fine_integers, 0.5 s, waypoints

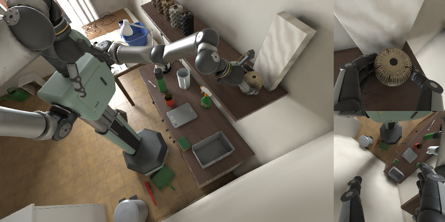R 330 -68 1654, 0 0 -100, 0 100 0, 126, tips 0 -75 145, 23 74 147, 0 74 147, -23 74 147. L 825 162 1469, 69 34 -64, 44 -90 0, 72, tips 0 51 145, 23 -34 146, 0 -38 147, -23 -35 146. Camera 727 -301 1983, -30 42 -85, 93 33 -17
33026,-6775,165355,7,-31389,-6,12610,0,-7530,14509,2303,7362,14674,0,7362,14674,-2303,7362,14674,82543,16182,146911,-26170,-6094,-12167,7195,0,5116,14468,2303,-3417,14622,0,-3848,14676,-2303,-3549,14640

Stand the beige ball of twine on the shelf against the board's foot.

32997,-6776,165366,-3,-31402,-11,12610,0,-7528,14510,2303,7360,14675,0,7360,14675,-2303,7360,14675,81560,15624,147227,-25824,-6008,-12688,10521,0,6426,14479,2303,-5809,14644,0,-5806,14696,-2303,-5827,14661
